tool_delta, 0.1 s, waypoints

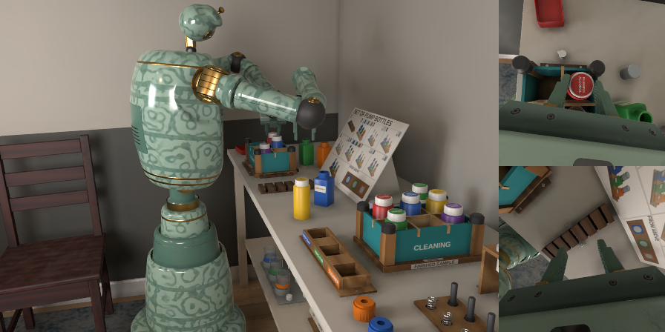R 191 334 1569, 0 100 0, 98 0 -21, 52. L 91 381 1913, 0 81 59, 100 0 0, 41. Base. Camera 1325, -1 27 96, 100 4 0

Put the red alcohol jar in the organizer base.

R500500500499500500500 L497499504500499500507 B500500500
